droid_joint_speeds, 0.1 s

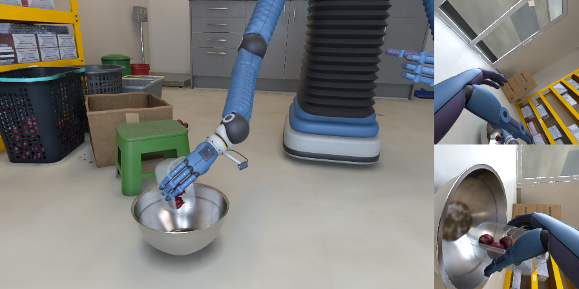R joints 50 16 -23 43 140 44 -144, 908 -510 149, 2 -68 -73, 99 -9 11, 88, tips 15 -10 144, 23 95 142, 6 90 143, -10 91 138. L joints 42 16 -27 80 115 -29 12, 865 2 516, 3 -99 17, -100 -1 10, 116, tips 15 27 139, 23 -111 142, 6 -111 142, -11 -111 137. Torso joints 109. Camera 1627 -239 551, -92 -20 -34, -22 98 1

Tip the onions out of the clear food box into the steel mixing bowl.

[0.03, 0.00, -0.28, -0.16, -0.42, -0.12, -0.01, 0.37, 0.000, 0.000, 0.000, 0.000, 0.000, 0.000, 0.000, 0.000, 0.000, 0.000, 0.000, 0.000, 0.00, 0.00, 0.00, 0.00, 0.00, 0.00, 0.00, 0.00, 0.000, 0.000, 0.000, 0.000, 0.000, 0.000, 0.000, 0.000, 0.000, 0.000, 0.000, 0.000, 0.000]
